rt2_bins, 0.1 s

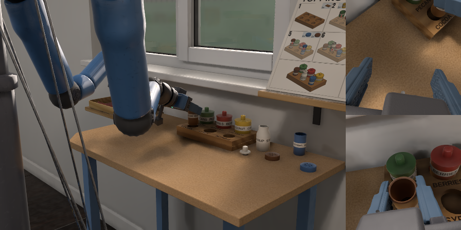R 629 99 98, 88 -1 -47, -1 -100 1, 37. L 581 279 122, 36 -50 -79, -82 -58 0, 88. Base. Camera -406 -889 447, 66 70 -25, 73 -69 -1

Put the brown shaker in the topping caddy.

0 128 129 127 128 128 128 171 128 128 128 128 128 128 15 128 128 128
